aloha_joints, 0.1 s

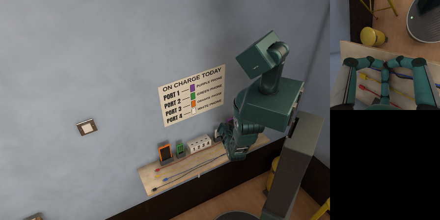R joints 51 12 68 -65 -89 -80, 174 -372 5, -34 -24 -91, 74 53 -42, 13, tips 0 -14 137, 13 8 137, -13 8 137. Torso joints 817. Base. Camera -116 713 1285, 51 -57 -65, -81 -58 -12
[0.891, 0.214, 1.180, -1.127, -1.549, -1.389, 0.09, 0.000, -0.014, 0.137, 0.013, 0.008, 0.137, -0.013, 0.008, 0.137, 0.817, 0.000, 0.000, 0.000]

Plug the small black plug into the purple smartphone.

[0.901, 0.141, 1.279, -1.153, -1.425, -1.469, 0.07, 0.000, -0.015, 0.137, 0.010, 0.006, 0.135, -0.012, 0.007, 0.137, 0.817, 0.000, 0.000, 0.000]
